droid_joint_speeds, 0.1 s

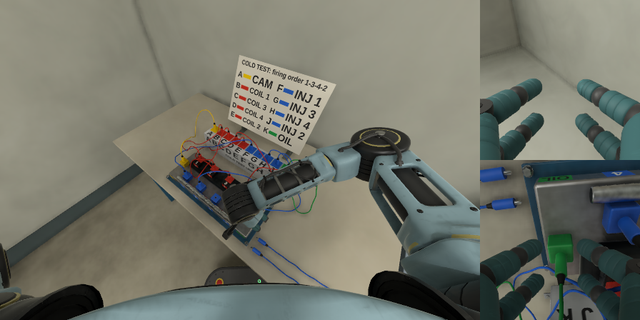R joints 80 18 -107 124 61 -93 63, 313 -45 929, 22 -17 -96, 69 73 2, 29, tips 19 -23 131, 19 23 131, -19 25 131, -19 -23 131. L joints 20 55 20 115 2 -2 84, 498 410 1521, 65 -14 75, 61 -49 -62, 30, tips 19 23 131, 19 -24 131, -19 -24 131, -19 23 131. Torso joints 777. Base. Head -2 52. Camera 129 -1 1470, 61 -2 -79, -4 -100 0

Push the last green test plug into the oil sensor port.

[0.17, -0.02, 0.46, 0.17, 0.54, -0.18, -0.05, 0.73, 0.000, 0.000, 0.000, 0.000, 0.000, 0.000, 0.000, 0.000, 0.000, 0.000, 0.000, 0.000, 0.02, 0.00, -0.02, 0.00, 0.00, -0.01, 0.00, 0.73, 0.000, 0.000, 0.000, 0.000, 0.000, 0.000, 0.000, 0.000, 0.000, 0.000, 0.000, 0.000, -0.002, 0.000, 0.000, 0.00, 0.00, 0.00]
